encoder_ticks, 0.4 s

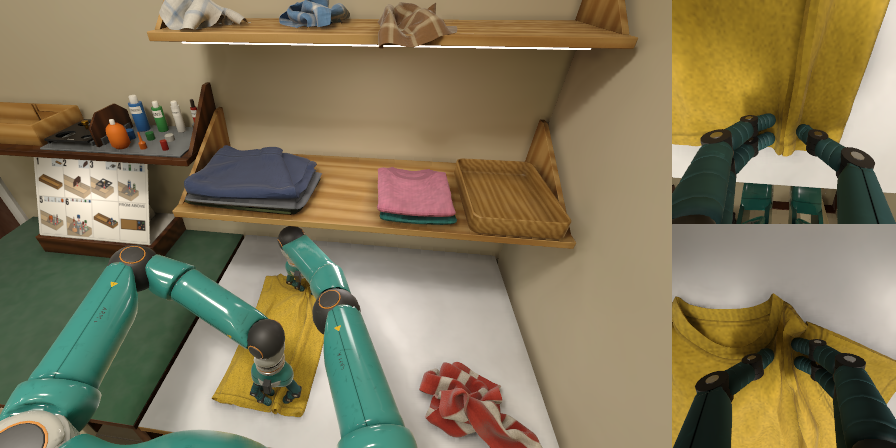R joints 117 11 -92 24 -85 76 -52, 686 4 799, 17 -8 -98, 0 -100 9, 20, tips 0 -20 145, 12 16 147, -12 19 147. L joints 120 39 -92 122 -92 74 19, 345 6 798, 1 3 -100, 0 -100 -3, 22, tips 0 22 146, 12 -17 147, -12 -17 147. Torso joints 384. Base. Camera -28 -193 1601, 79 11 -60, 14 -99 -1
3379,2172,1000,2321,1080,2915,1461,20,0,-20,145,12,16,147,-12,19,147,3409,2493,996,3440,1001,2891,2263,22,0,22,146,12,-17,147,-12,-17,147,384,0,0,2048

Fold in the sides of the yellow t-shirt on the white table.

3382,2089,966,2172,1112,2929,1396,6,0,-13,146,12,7,147,-12,11,147,3411,2496,989,3443,1004,2901,2261,8,0,15,145,12,-9,147,-12,-9,147,383,0,0,2048
